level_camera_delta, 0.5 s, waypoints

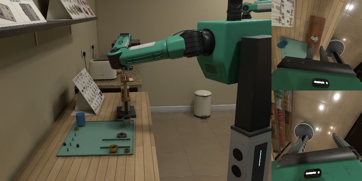R 755 206 1880, 0 100 0, 90 0 44, 110. L -78 378 1790, 0 100 -1, 100 0 10, 21. Camera 1555, -1 29 96, 100 3 0

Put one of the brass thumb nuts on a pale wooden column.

R499500499500500500500 L364560384500504500514
